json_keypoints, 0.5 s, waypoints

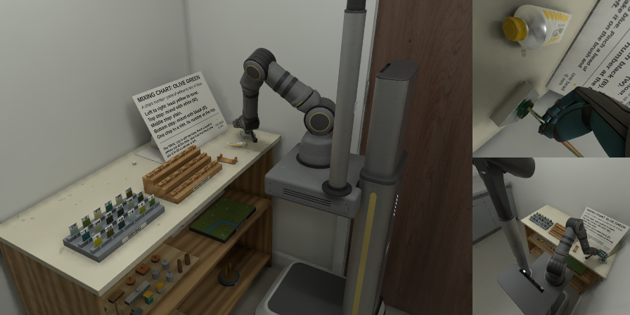R 489 -240 860, 6 -95 -31, 98 11 -14, 4, tips 13 31 105, 17 47 106, 3 49 105. Base. Camera -331 1160 1535, 47 -75 -46, -86 -52 -3
{"arm": {"points": [481.3, -126.7, 898.0, 476.8, -241.8, 862.1, 500.9, -239.0, 858.6], "thumb": [12.6, 30.6, 104.7], "index": [17.2, 46.5, 106.0], "middle": [3.3, 48.8, 105.2]}, "base": [0.0, 0.0, 0.000]}

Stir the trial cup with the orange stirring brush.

{"arm": {"points": [475.8, -133.9, 897.7, 473.5, -248.8, 861.5, 493.2, -246.5, 858.6], "thumb": [14.1, 38.7, 102.5], "index": [17.2, 39.4, 103.2], "middle": [3.4, 46.5, 104.4]}, "base": [0.1, 0.0, 0.000]}
